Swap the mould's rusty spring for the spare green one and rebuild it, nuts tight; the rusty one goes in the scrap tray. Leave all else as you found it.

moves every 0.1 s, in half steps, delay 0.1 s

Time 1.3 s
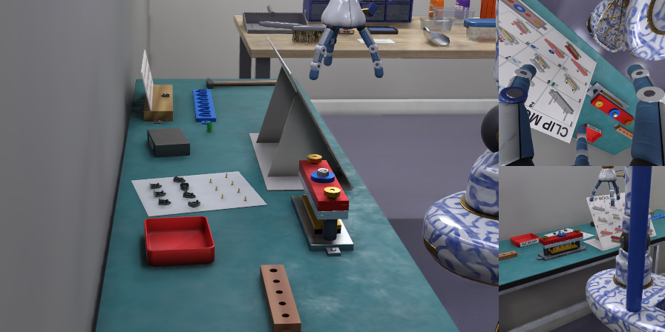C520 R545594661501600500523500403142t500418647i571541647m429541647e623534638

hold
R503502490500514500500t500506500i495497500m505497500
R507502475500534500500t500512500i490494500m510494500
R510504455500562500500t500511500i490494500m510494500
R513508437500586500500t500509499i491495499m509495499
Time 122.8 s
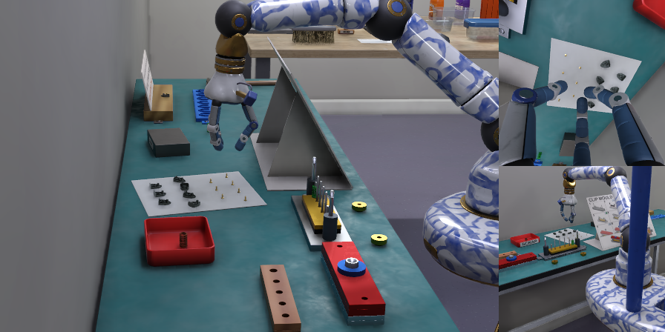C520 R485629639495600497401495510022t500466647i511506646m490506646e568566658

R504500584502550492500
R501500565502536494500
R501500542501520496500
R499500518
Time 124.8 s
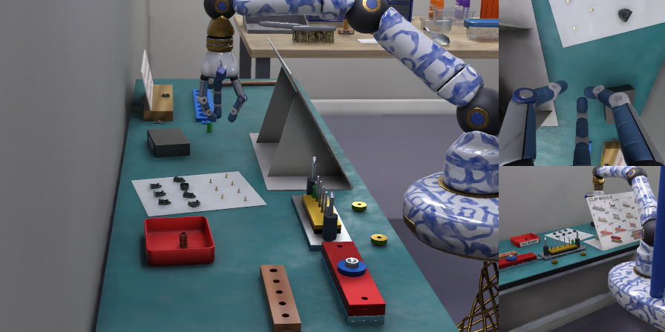C520 R479629694500600500409500542022t500466647i511506646m490506646e561568698

B496443500
B496443500
B496444500
B496446500
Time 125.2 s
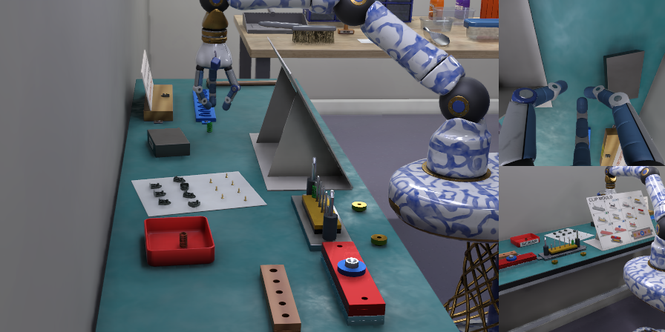C520 R475629718500600500409500542022t500466647i511506646m490506646e556568722

B497449500
B497453501
B497457501
B498463500
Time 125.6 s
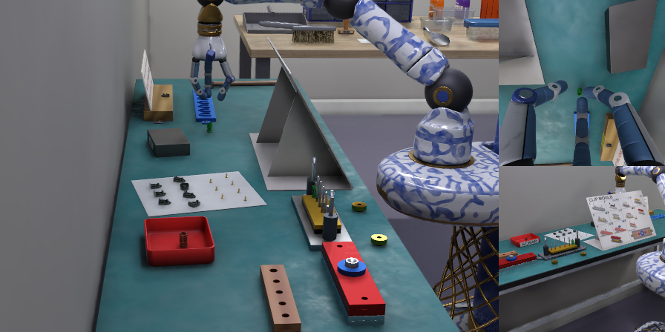C520 R471629741500600500409500542022t500466647i511506646m490506646e553568743

B498469500
B498475500
B499483500
B500490500
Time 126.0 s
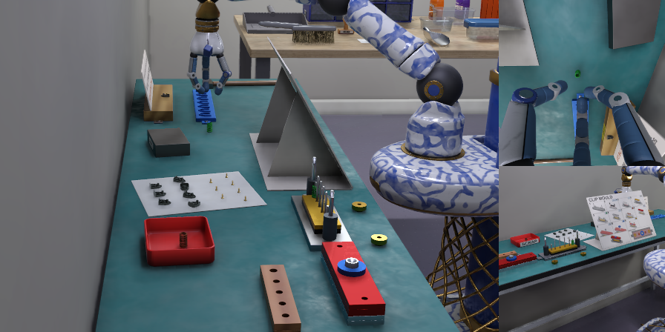C520 R469629750500600500409500542022t500466647i511506646m490506646e551568754

hold
hold
hold
hold
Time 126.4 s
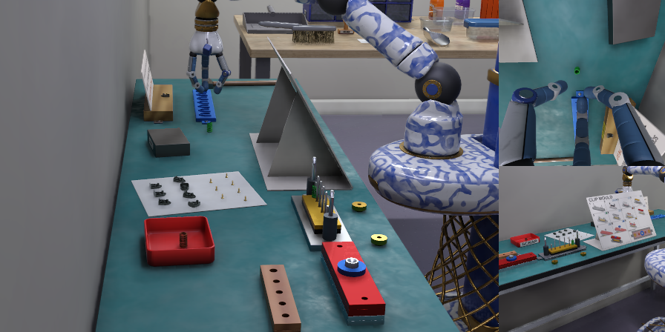C520 R469629750500600500409500542022t500466647i511506646m490506646e550568755

hold
hold
R501514498
R502530499
R502546499
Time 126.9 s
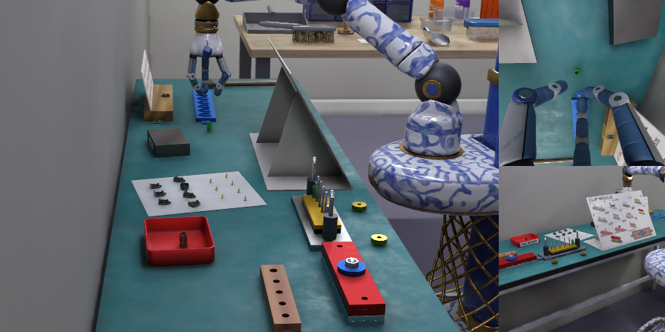C520 R469632750500600500409500542022t500466647i511506646m490506646e551568755

R503554497
R503548497500502500500
R503534497
R502516499
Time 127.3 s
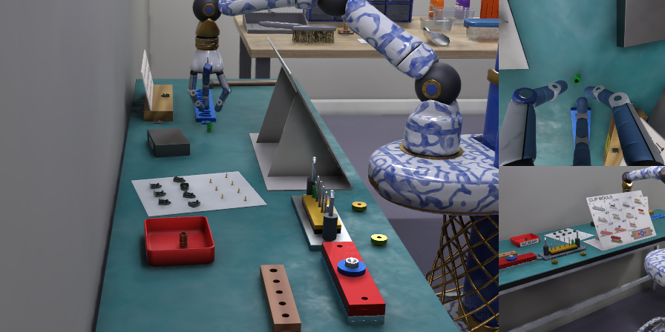C520 R470643749500600500410500543022t500466647i511506646m490506646e550569757

R500504500
hold
hold
R500516500
R500534500
